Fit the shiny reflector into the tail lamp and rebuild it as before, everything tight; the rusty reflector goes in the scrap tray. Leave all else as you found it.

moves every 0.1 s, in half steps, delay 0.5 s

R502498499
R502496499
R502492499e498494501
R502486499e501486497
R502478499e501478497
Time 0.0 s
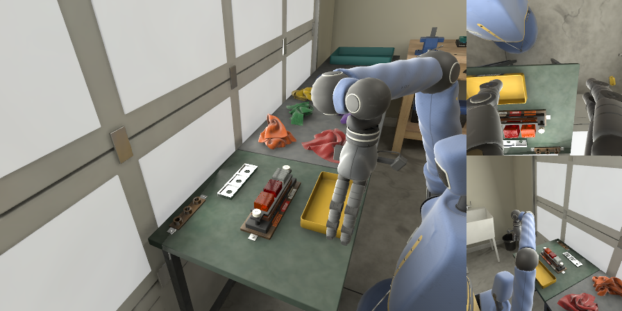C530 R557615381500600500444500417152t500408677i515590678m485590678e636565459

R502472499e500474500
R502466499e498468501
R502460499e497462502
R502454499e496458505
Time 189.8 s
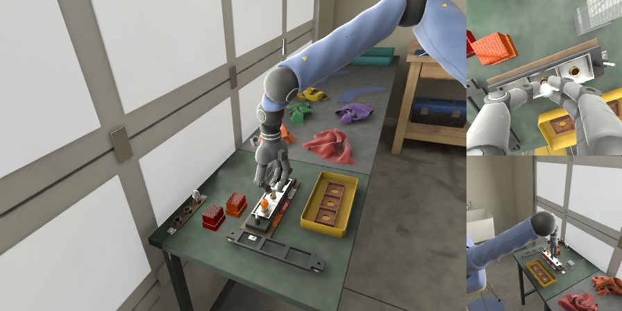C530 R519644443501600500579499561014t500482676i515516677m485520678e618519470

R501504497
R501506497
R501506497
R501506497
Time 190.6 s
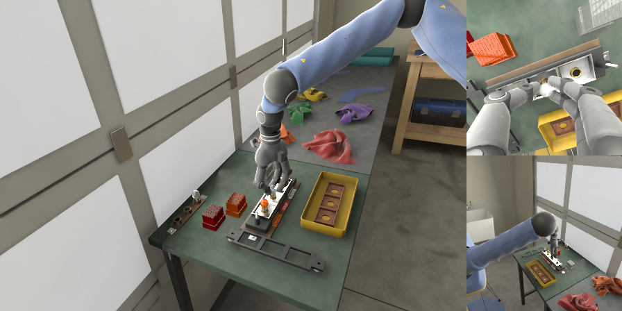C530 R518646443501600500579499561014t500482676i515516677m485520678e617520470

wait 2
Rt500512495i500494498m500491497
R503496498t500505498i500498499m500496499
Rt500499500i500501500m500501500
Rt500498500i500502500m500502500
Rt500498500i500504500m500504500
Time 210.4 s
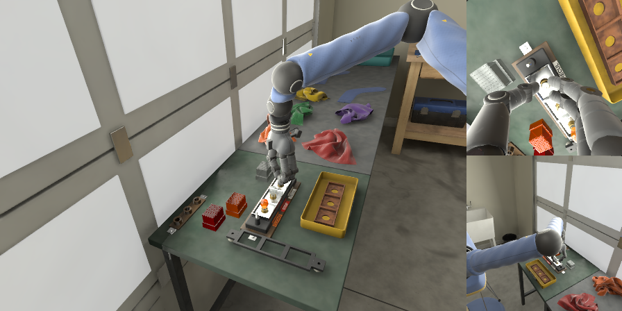C530 R528646459501600498545498411016t500480677i515516677m485521677e630533483

R501462497m500501500
R501468497e502482492
R501476497e500478488
R501484497m500501500e500480488
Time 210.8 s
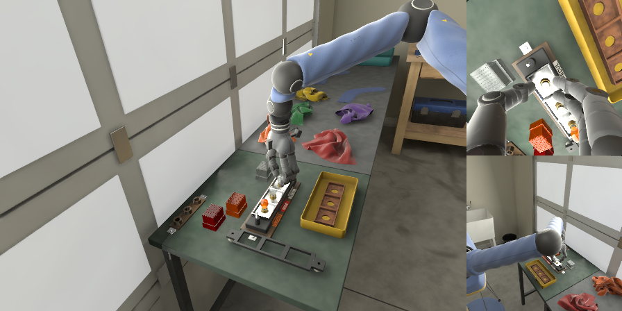C530 R528646459501600498545498411038t500469677i515528677m485531678e630533483

R501490497
hold
hold
R500498496
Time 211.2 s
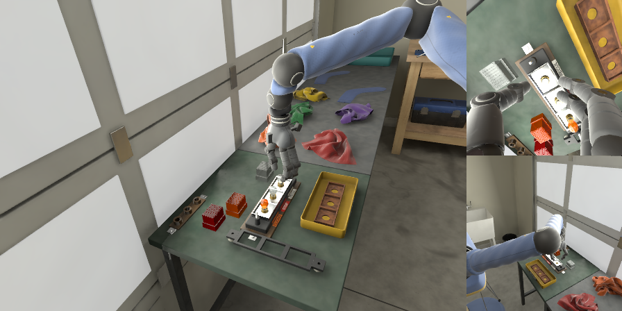C530 R528640459500600498545498411051t500462677i515536678m485536678e631529482

R499496498t500496500i500504500m500504500
R494490510500492500500t500493500i500507500m500506500
R486486528500478500500t500494500
R473490559500458500500
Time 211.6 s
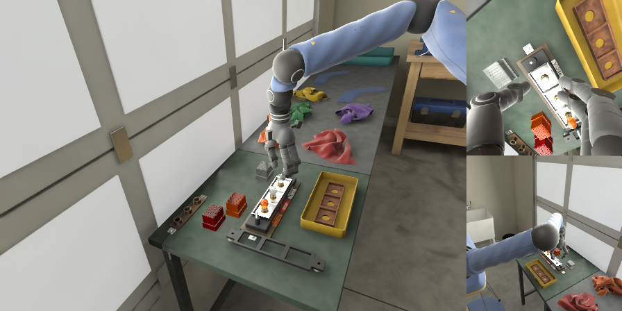C530 R528638459501600498545498411051t500462677i515536678m485536678e632526480

R462500583503442501500e470496487
R459512591503438501500e463500486
R463518582503444501500e460506490
R475522558501460502500
R487522530501478502500
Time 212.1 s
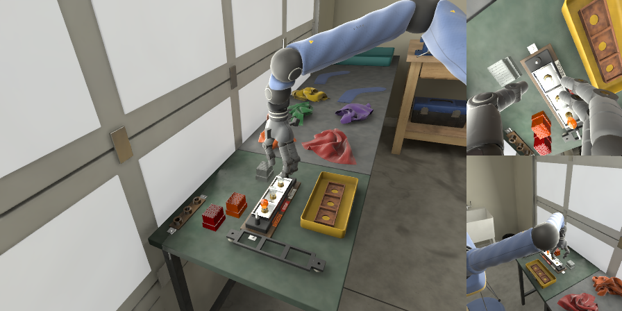C530 R526636462501600498551498414062t500457677i515541678m485541678e631526480

R496518509503492501500
R498512501503498501500
hold
hold
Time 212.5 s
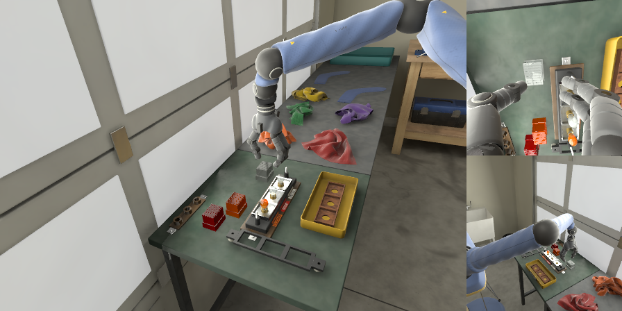C530 R518639481501600499582498443064t500456677i515542678m485542678e624525477

hold
hold
R501514497t500504500i500496500m500495500
R501532497t500505500i500495500
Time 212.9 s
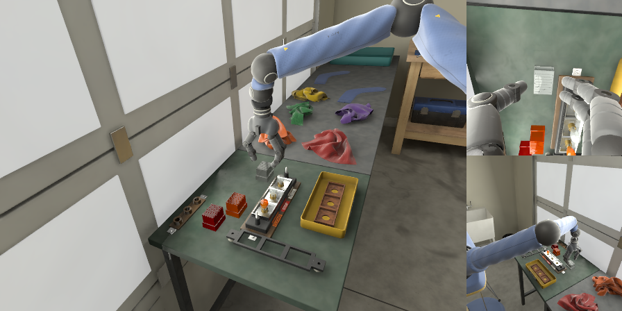C530 R516643485501600499588499452064t500456677i515542678m485542678e622527477

R502538499t500505500i500495500m500495500
R501532497t500505500i500495500m500494500
R501522497t500505500i500495500m500494500
R501510497t500505500i500495500m500494500
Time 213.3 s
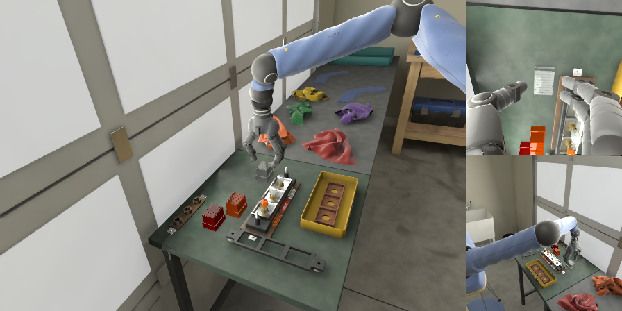C530 R516644485501600499587499452064t500456677i515542678m485542678e622527477

R501502497t500505500i500495500m500494500
Rt500505500i500495500m500494500
Rt500505500i500495500m500494500
Rt500500499i500495500m500500499
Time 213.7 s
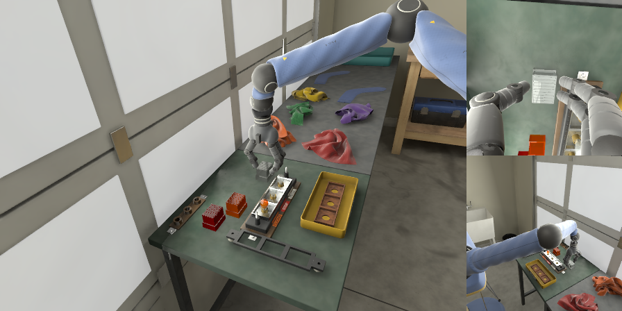C530 R516652485501600499587499452051t500462677i515536678m485535678e621531479

Rt500503499i500499500m500497499
R501496497t500509498i500496499m500493498
R501482497t500515496i500492497m500489497
R502464492t500515496i500490497m500488497
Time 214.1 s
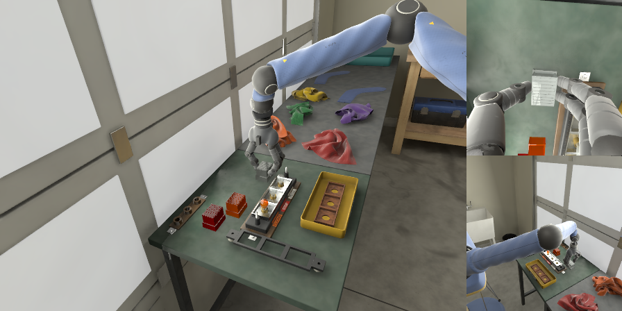C530 R516653485501600499587499452041t500467677i515531678m485530679e621532480

R508440477e508470486
R515422462500498500500t500514496e518458483
R526416440m500488497e528456484
R536422420
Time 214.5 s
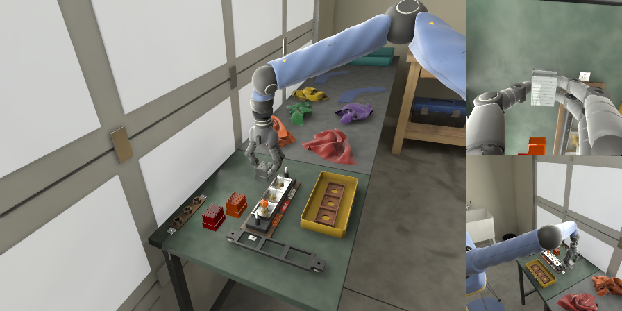C530 R516653485501600499587499452039t500468677i515530678m485529678e621532480

R538438412
R536452416
R527478434
R519504453499498498500
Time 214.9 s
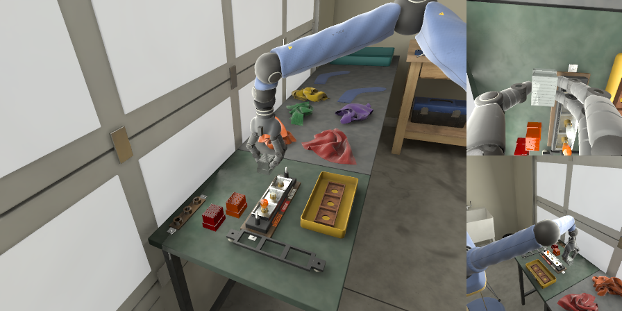C530 R519640480500600499588499452038t500469676i515529678m485529678e624526477

R510536476e493516508
R502554492e487526514
R501552497e488528516
R501536497
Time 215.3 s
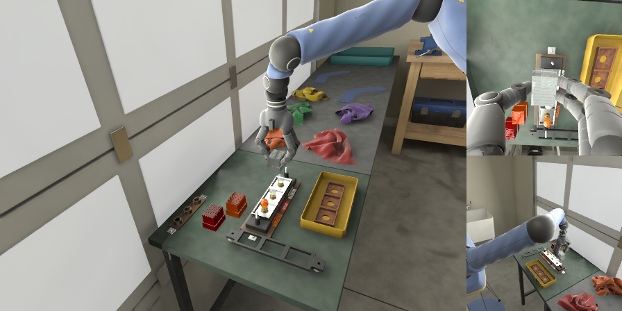C530 R526628463500600500588500452038t500469676i515529678m485529678e632518475

R501520497
R500510496
R501502497
R501498497
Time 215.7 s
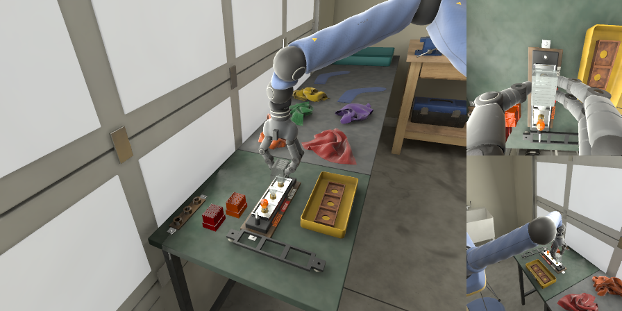C530 R528636458501600499588499453038t500469676i515529678m485529678e632520476

hold
hold
hold
R499500498
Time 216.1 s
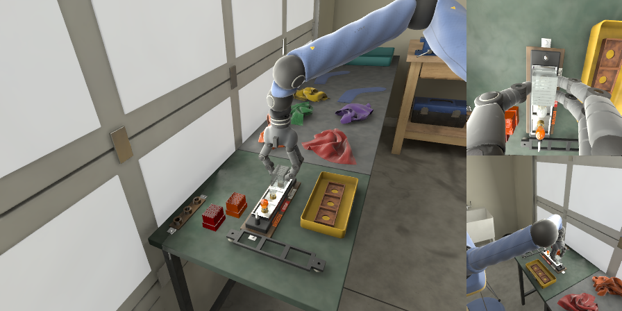C530 R528641458501600499588499453038t500469676i515529678m485529678e630523478

R499502498
R501506497
R501506497
R501506497
R501508497
R501508497
R501504497
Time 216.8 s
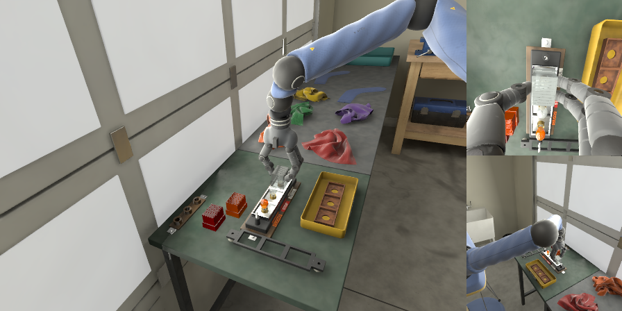C530 R528642459501600499588499453038t500469676i515529678m485529678e630523478

R501500497
hold
hold
Rt500507498i500495499m500494499
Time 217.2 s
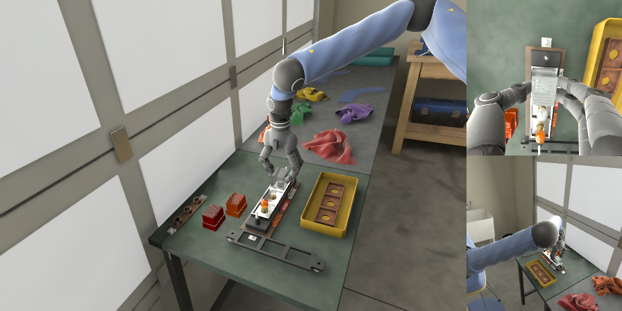C530 R528644458501600499588499453038t500469676i515529678m485529678e630524479

R501498497t500499500i500499500m500499500
Rt500498500i500502500m500501500
Rt500498500i500503500m500503500
Rt500497500i500504500m500504500
R501494497t500492500i500508500m500509500
R501478497t500490500i500511500m500512500
R501462497m500509500
R501444497i500505500e512476489
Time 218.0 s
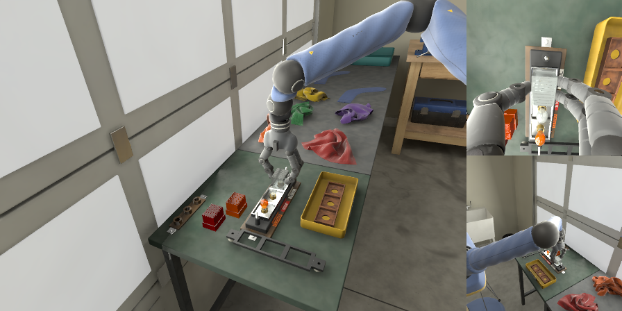C530 R528645458501600499588499453041t500466677i515531678m485530678e629525479

R497434495e506470483
R478444485e486476478
R454464471e456486474
R426482457e424494467
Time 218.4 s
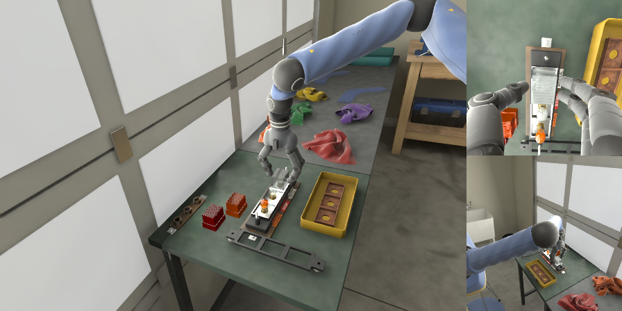C530 R528642459501600499588499453059t500458677i515540678m485540678e630524479

R405490445e407498460
R396498437e397506455
R396504437e398512452
R396510437e398518449
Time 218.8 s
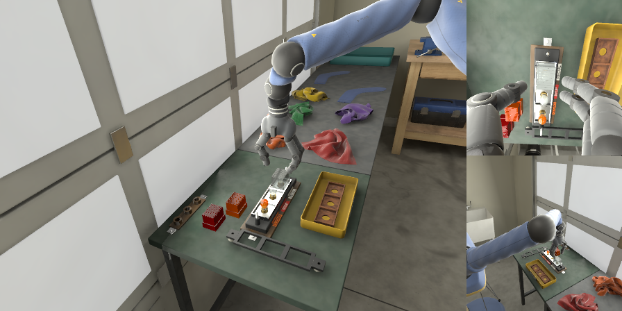C530 R525631457501600499588499453064t500456677i515542678m485542678e631518475

R397514438e399522446
R395520439e400530444
R401526441e404534443
R417532450e420536451
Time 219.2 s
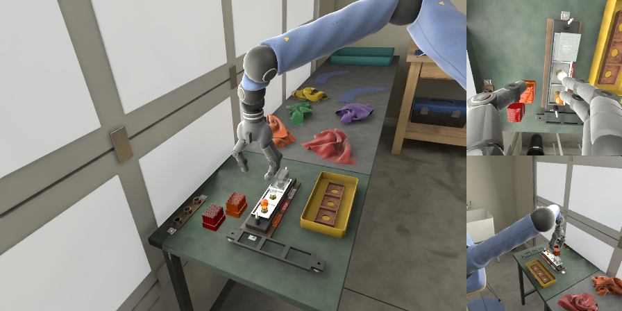C530 R504630446502600499588498453064t500456677i515542678m485542678e612517466

R437532462e438534463
R462530478
R482524489
R495518496499500503500
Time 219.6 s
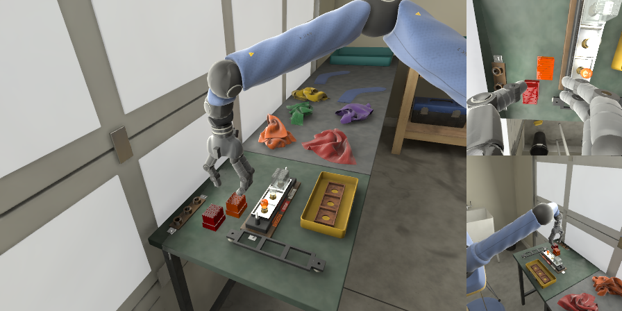C530 R482634433502600499588498453064t500456677i515542678m485542678e590521453

R500512496
hold
hold
hold
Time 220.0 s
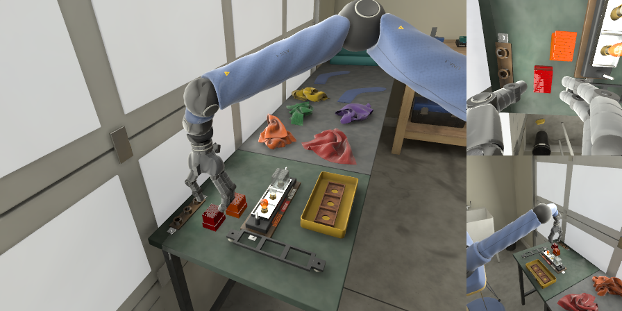C530 R470641426502600499588498453064t500456677i515542678m485542678e576527444

hold
hold
hold
R502496499
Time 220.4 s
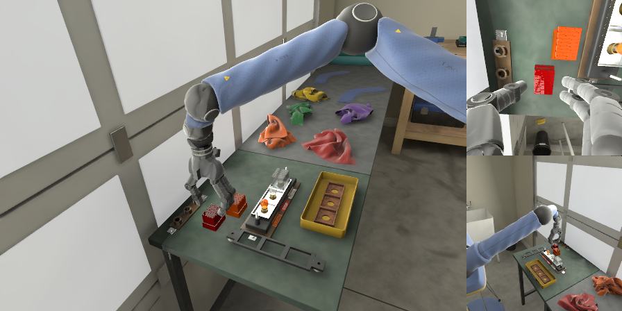C530 R469643426501600499588499453064t500456677i515542678m485542678e575529445

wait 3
R501516497t500505500i500495500m500495500
R502534499
R502540499t500505500i500495500m500495500
R501534497t500505500i500495500m500494500
R501522497t500505500i500495500m500494500
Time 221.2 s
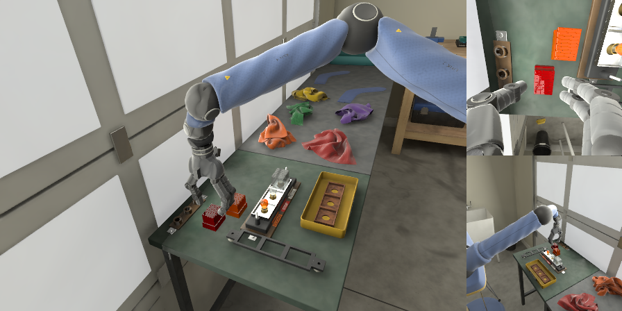C530 R470643426501600499588499453064t500456677i515542678m485542678e575529445

R501512497t500505500i500495500m500494500
R501504497t500505500i500495500m500494500
Rt500505500i500495500m500494500
Rt500505500i500495500m500494500
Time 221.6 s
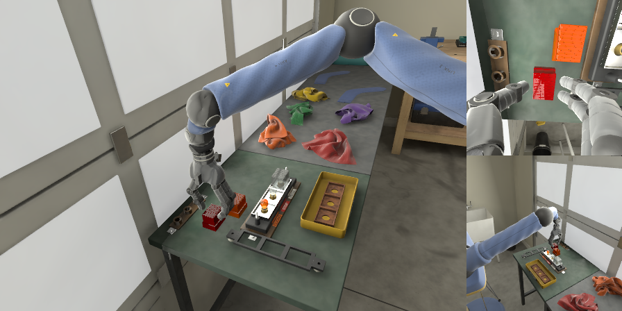C530 R470649426501600499588499453056t500460677i515538678m485538678e574532447

Rt500500499i500495500m500499500
Rt500504499i500498500m500497499
R502496499t500510497i500495498m500493497
R503480498t500515496i500492497m500489497
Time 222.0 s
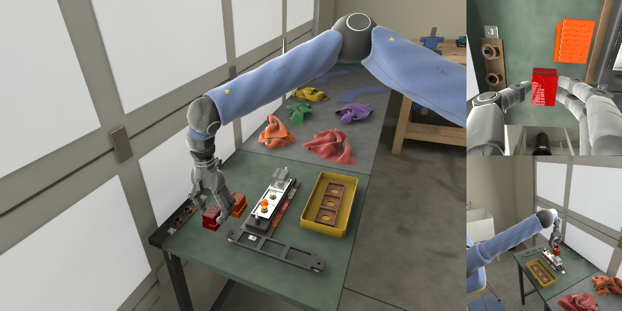C530 R470653426501600499588499453043t500466677i515532678m485531678e573534447

R506458499t500515496i500490497m500489497
R523428503e523460496
R544408512m500488497e544444505
R572406522
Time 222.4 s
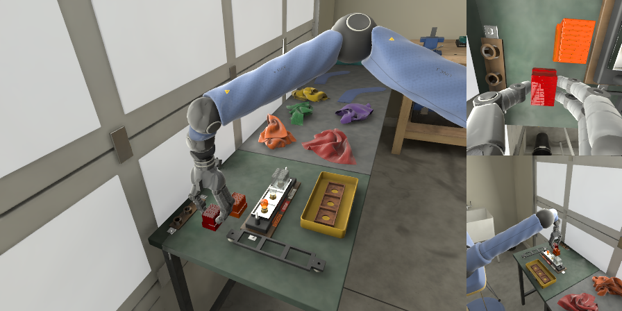C530 R470653426501600499588499453040t500467677i515529678m485529679e573534447

R594422530
R609440535
R615456539
R620472538e603478553
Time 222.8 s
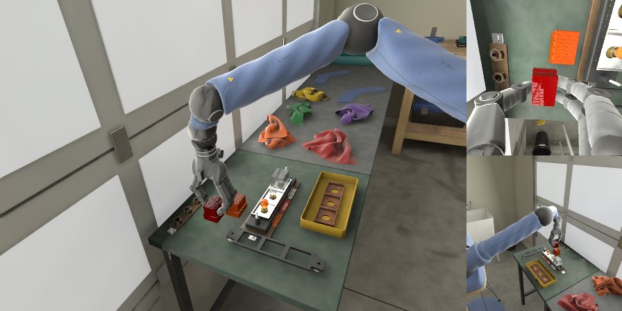C530 R473643427501600499588499453038t500469676i515529678m485529678e577529447

R619486537
R601502529
R574520523
R538544511
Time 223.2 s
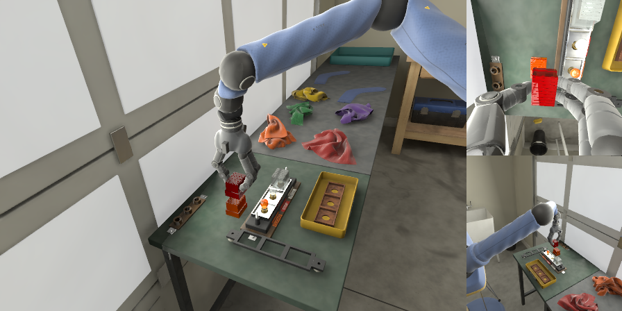C530 R493627434499600499588500453038t500469676i515529678m485529678e596518456

R513562502e491530517
R501558497501500497500
R501542497
R503526498
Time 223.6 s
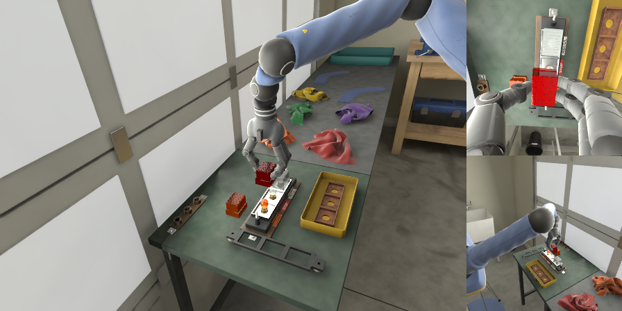C530 R516626441499600499588500453038t500469676i515529678m485529678e619515468

R502516499
hold
hold
hold
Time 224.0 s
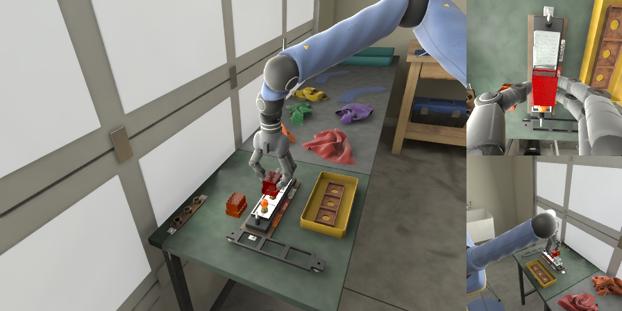C530 R519638443501600499588499453038t500469676i515529678m485529678e620520472

hold
hold
R501498497
hold
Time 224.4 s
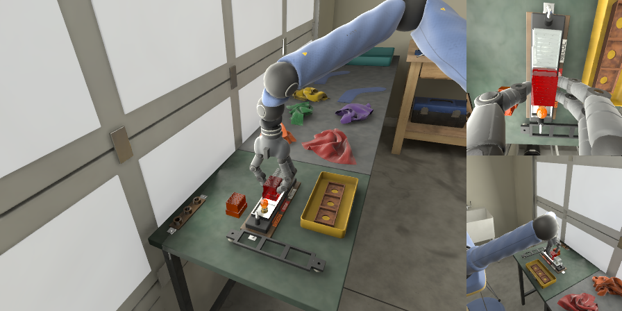C530 R519641443501600499588499453038t500469676i515529678m485529678e619522473

R500502496
R500506496
R501508497
R502508499
R501506497
R501506497
hold
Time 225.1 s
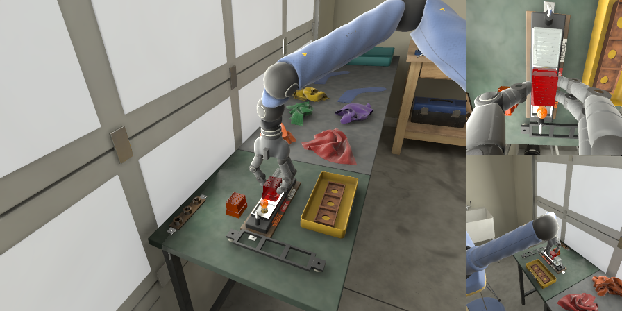C530 R519642443501600499588499453038t500469676i515529678m485529678e619523473

hold
hold
hold
Rt500510497i500492498m500491498
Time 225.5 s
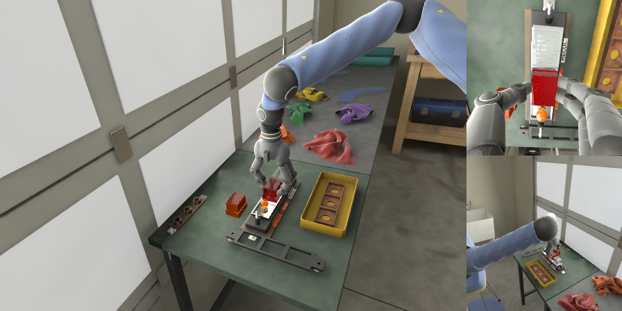C530 R519644443501600499588499453038t500469676i515529678m485529678e618524474

R501496497t500504499i500497499m500497499
Rt500499500i500501500m500501500
Rt500498500i500502500m500502500
Rt500497500i500503500m500503500
R501494497t500496500i500504500m500504500
R501478497t500489500i500511500m500512500
R501460497t500491500
R498442497
R494436497e505470481
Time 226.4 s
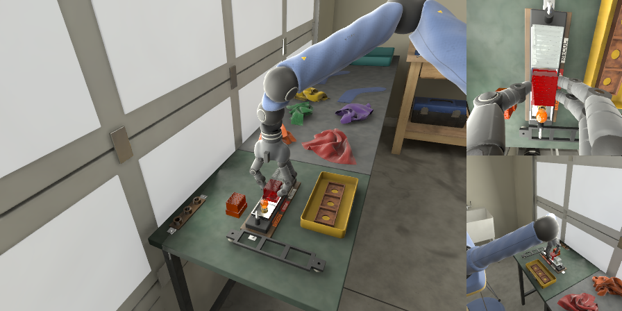C530 R519644443501600499588499453041t500467677i515531678m485530678e618524474

R468454492
R437480489i500501500
R404506485
R390522483500502500500
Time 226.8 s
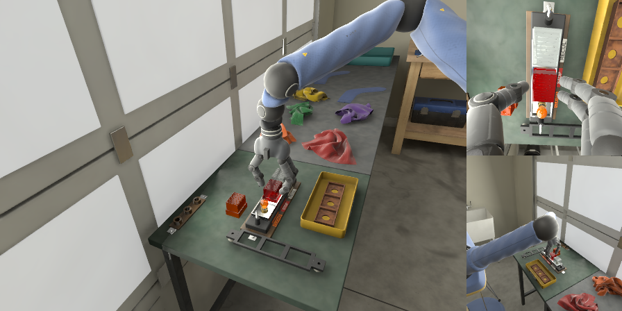C530 R519640443501600499588499453060t500458677i515540678m485540678e619522473

R400534485e405528461
R420536487
R450532489
R476530495
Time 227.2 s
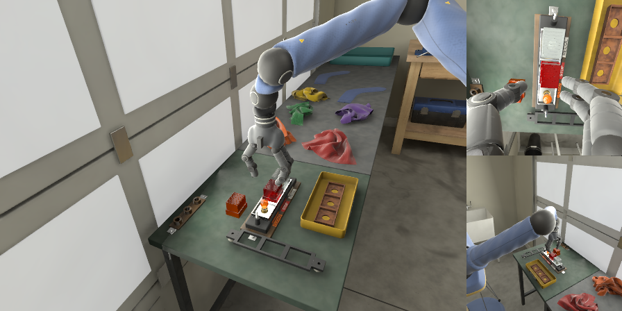C530 R512631442501600499588499453064t500456676i515542678m485543678e615518468

R492520498
R499512498
R501504497
hold
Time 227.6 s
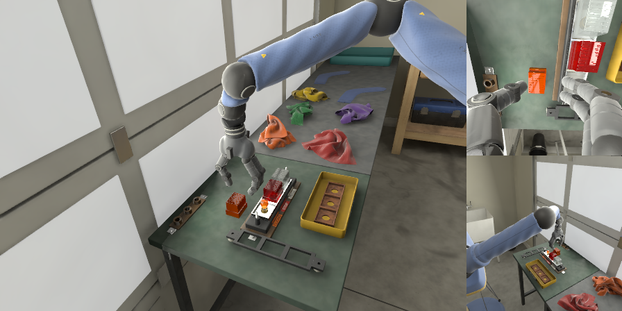C530 R491638439502600498588498452064t500456676i515543678m485543678e595522459

hold
hold
R501514497t500505500i500495500m500495500
R502532499
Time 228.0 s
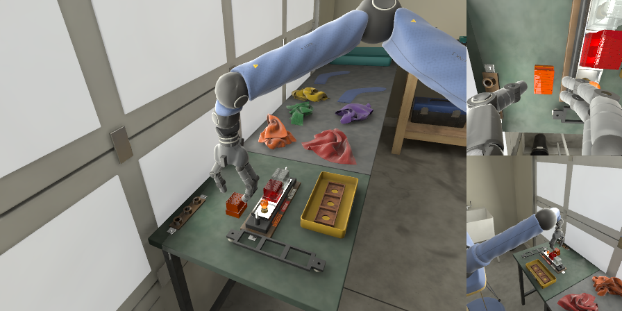C530 R488643439501600499588498452064t500456676i515543678m485543678e592526459

R502540499t500505500i500495500m500495500
R501534497t500505500i500495500m500495500
R501522497t500505500i500495500m500494500
R501510497t500505500i500495500m500494500
R501504497t500505500i500495500m500494500
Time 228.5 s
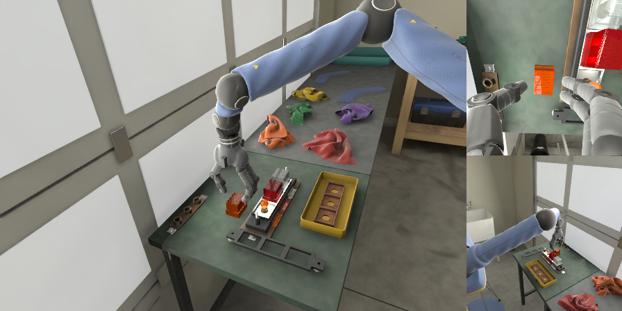C530 R488644439501600499588499452063t500457677i515542678m485542678e592527460

R501500497t500505500i500495500m500494500
Rt500505500i500495500m500494500
Rt500499500i500499500m500499500
Rt500505498i500497499m500496498
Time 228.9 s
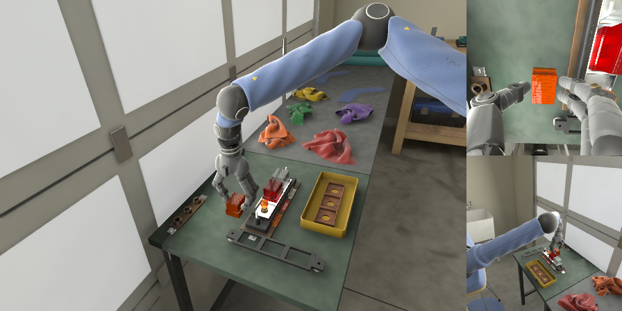C530 R488652439501600499588498452050t500463677i515535678m485535678e590531461

R501494497t500511497i500493498m500492497
R503480496t500516495i500490497m500489496
R508458493t500514496m500489497
R527432483t500514496e527460494
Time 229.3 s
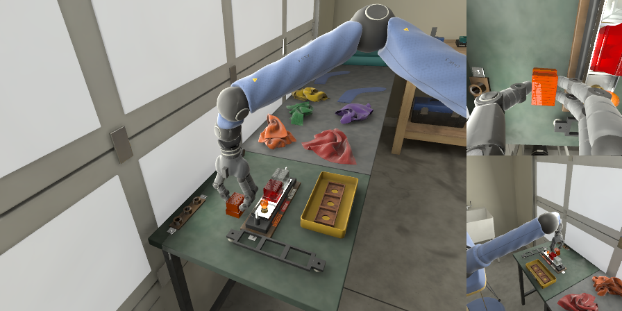C530 R488653439501600499588499452040t500468677i515530678m485530679e590532462

R549414473
R568410462
R579420453
R576442455
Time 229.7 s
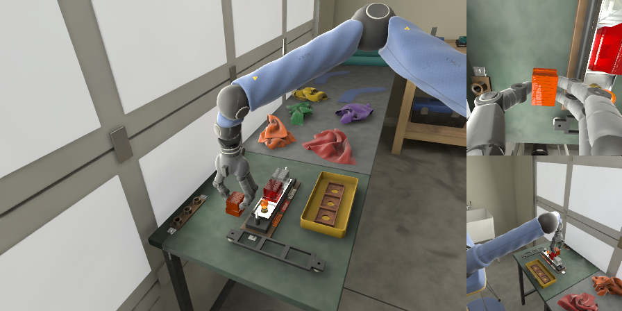C530 R488651439501600499588499452038t500469676i515530678m485529678e590531461

R562468463e542480509
R536514478501500497500e515502510
R513552490e490528515
R501560497499500498500e484534516
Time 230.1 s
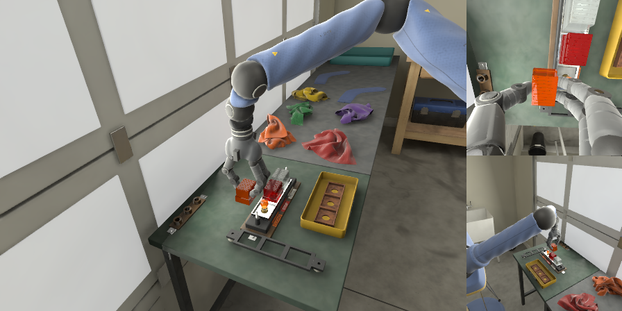C530 R500634433500600499588500452038t500469676i515530678m485529678e600521462

R501544497
R503524496
R503514496
hold
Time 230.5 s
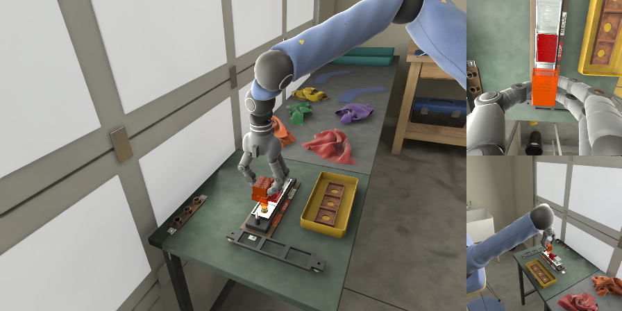C530 R511631427500600500588500452038t500469676i515530678m485529678e610516464

hold
hold
hold
hold
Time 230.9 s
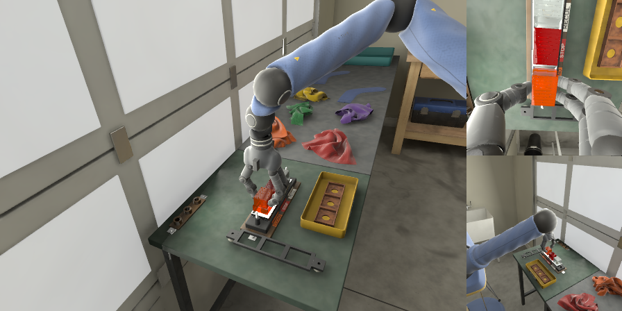C530 R511641427501600499588499452038t500469676i515530678m485529678e607521466

R499500498500498500500
R499502498
R499504498
R501506497
R501506497
R501506497
R501508497
